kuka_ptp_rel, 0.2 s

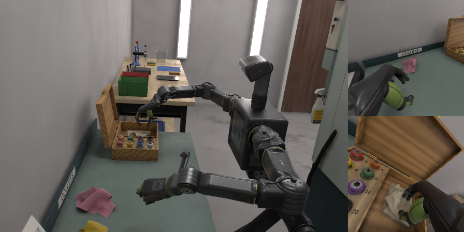R joints 87 73 -84 102 -116 65 -133, 526 -398 107, 1 0 -100, 98 -21 0, 33, tips 15 23 124, 23 72 125, 6 71 125, -10 40 66, -21 39 59. L joints 71 87 -71 101 -61 47 -174, 465 349 145, -1 -57 -82, -99 11 -6, 39, tips 15 -20 124, 23 -74 125, 6 -74 125, -10 -40 66, -21 -39 60. Torso joints 394. Base. Camera 484 1286 792, -7 -93 -35, -100 5 7

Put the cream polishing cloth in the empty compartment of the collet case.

R: PTP_REL {A1 -0.95, A2 -2.84, A3 -0.51, A4 0.54, A5 -5.14, A6 4.47, A7 11.10}
R: GRIP(31.9)
R: SET_thumb({thumb_x 0.0, thumb_y -5.6, thumb_z 1.0})
R: SET_index({index_x 0.8, index_y 1.5, index_z 1.0})
R: SET_middle({middle_x 0.0, middle_y 2.6, middle_z 1.0})
R: SET_ring({ring_x 0.1, ring_y 0.1, ring_z 1.1})
L: GRIP(39.8)
